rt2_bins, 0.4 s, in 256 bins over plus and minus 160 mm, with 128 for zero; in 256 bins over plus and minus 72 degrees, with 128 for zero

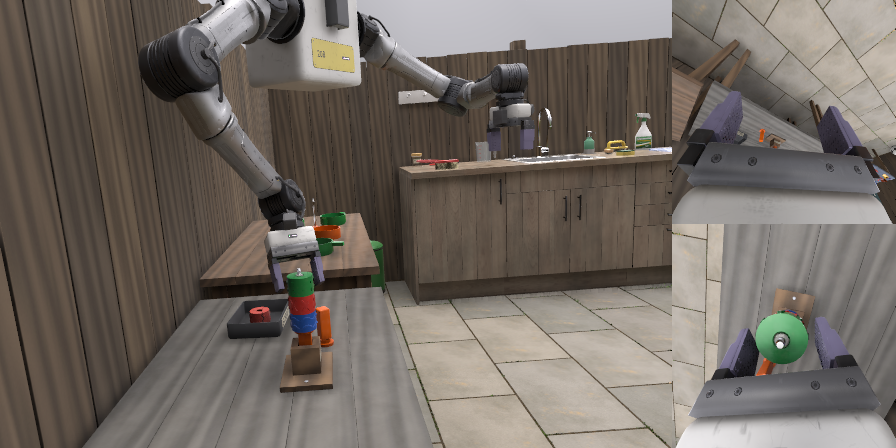R 218 -411 911, 38 -29 -88, -61 -80 0, 70. L 485 210 1126, 1 -3 -100, 88 -47 3, 94. Base. Camera 780 -1154 1188, -52 83 -18, 85 52 -7

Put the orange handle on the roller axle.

0 128 128 146 128 128 128 65 128 128 128 128 128 128 0 128 128 128
